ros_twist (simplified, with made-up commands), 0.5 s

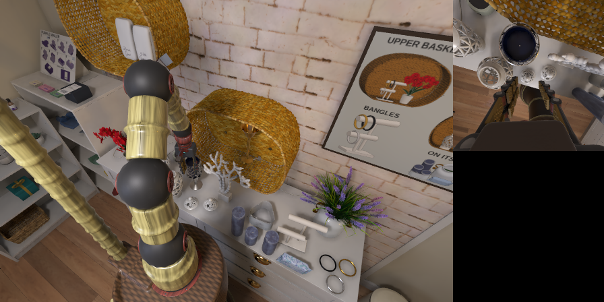R 449 241 262, 1 1 -100, 30 -96 0, 48. Base. Camera -105 -262 1113, 63 33 -70, 46 -89 0

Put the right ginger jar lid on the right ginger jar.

twist: {linear: {x: -0.040, y: -0.161, z: -0.158}, angular: {x: 0.00, y: 0.00, z: -0.17}}
gripper: {position: 0.046}
cmd_vel: {linear: {x: 0.000, y: 0.000}, angular: {z: 0.000}}
